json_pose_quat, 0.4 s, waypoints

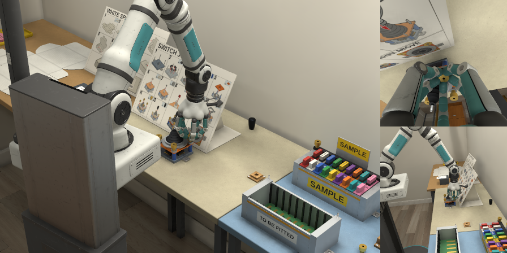R 514 45 877, -6 9 -99, -99 -10 5, 17, tips 0 -16 143, 13 -9 143, 11 12 144, -10 13 143, -15 -3 143. Base. Camera -980 -1042 2034, 69 50 -52, 59 -81 0
{"arm": {"position": [0.514, 0.045, 0.877], "rotation": [0.013, -0.740, 0.671, 0.050], "gripper": 0.017, "thumb": [0.000, -0.016, 0.143], "index": [0.013, -0.009, 0.143], "middle": [0.011, 0.012, 0.144], "ring": [-0.010, 0.013, 0.143], "little": [-0.015, -0.003, 0.143]}, "base": [0.000, 0.000, 0.000]}

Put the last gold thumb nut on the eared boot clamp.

{"arm": {"position": [0.514, 0.044, 0.878], "rotation": [0.011, -0.752, 0.658, 0.049], "gripper": 0.014, "middle": [0.010, 0.012, 0.143], "ring": [-0.010, 0.012, 0.142], "little": [-0.015, -0.003, 0.142]}}
